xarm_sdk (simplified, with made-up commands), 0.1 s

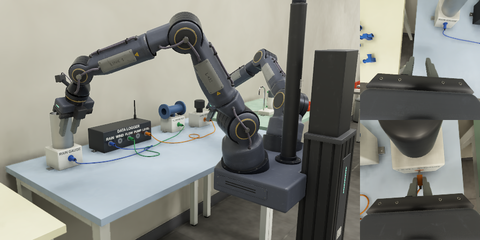R 655 -459 809, 47 -1 -88, -1 -100 1, 12. L 467 561 980, 47 1 -88, 0 -100 -1, 30. Base. Camera -494 1116 1259, 64 -73 -23, -75 -66 -1
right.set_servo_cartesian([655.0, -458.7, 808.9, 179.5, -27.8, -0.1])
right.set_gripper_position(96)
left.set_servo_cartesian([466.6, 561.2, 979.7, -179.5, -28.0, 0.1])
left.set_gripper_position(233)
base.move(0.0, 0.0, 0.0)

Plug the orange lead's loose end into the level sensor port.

right.set_servo_cartesian([670.0, -456.3, 812.1, 179.6, -29.6, -0.1])
right.set_gripper_position(3)
left.set_servo_cartesian([466.7, 561.3, 979.6, -179.5, -27.9, 0.1])
